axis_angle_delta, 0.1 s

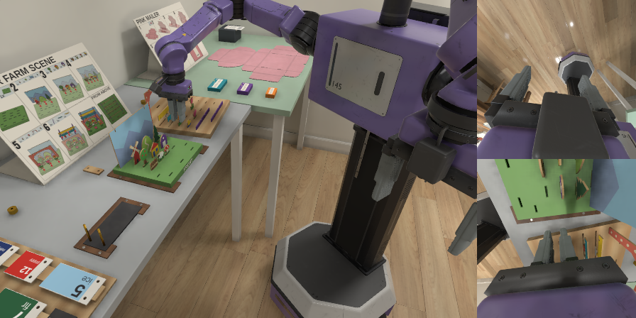R 462 -396 91, 1 0 -100, 65 -76 1, 16. L 459 365 306, 0 0 -100, 0 -100 0, 94. Base. Camera 800 476 595, -44 -67 -59, -84 55 0

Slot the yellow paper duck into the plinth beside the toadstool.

right position: -4.6 -3.8 -0.5; rotation: 0.01 0.20 0.98 2.6
left position: 0.0 0.0 0.0; rotation: 0.90 -0.44 -0.09 0.1
base: 0.0 0.0 0.0
